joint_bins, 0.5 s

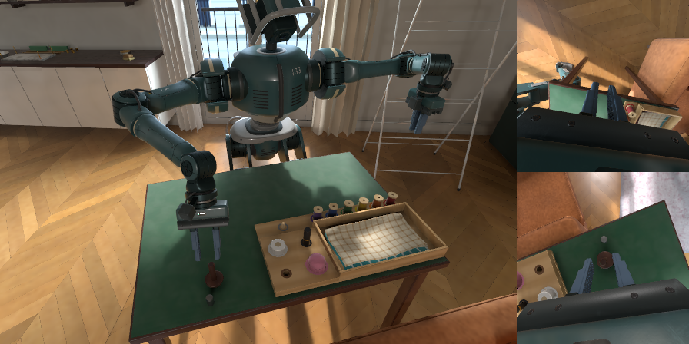R joints 103 50 -109 87 -101 64 50, 603 -309 116, 43 -7 -90, -14 -99 0, 34. L joints 110 93 -91 119 98 -106 -62, 320 424 184, 1 1 -100, 100 1 1, 16. Torso joints 287. Base. Camera 1037 -274 666, -78 16 -61, 23 97 -3

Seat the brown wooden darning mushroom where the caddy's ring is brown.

124 128 127 126 125 124 129 78 128 128 128 128 128 128 128 37 128 128 128 128
